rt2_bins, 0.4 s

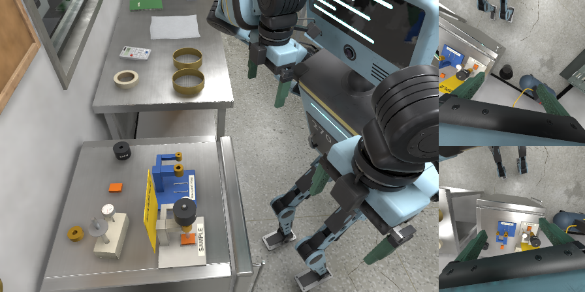R 361 -63 430, 0 0 -100, 0 100 0, 110. L 451 289 460, 0 0 -100, 0 100 0, 110. Base. Camera 718 390 851, -31 -59 -75, -90 44 3

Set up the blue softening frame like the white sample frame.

0 128 128 128 128 128 128 0 128 128 128 128 128 128 0 153 97 147
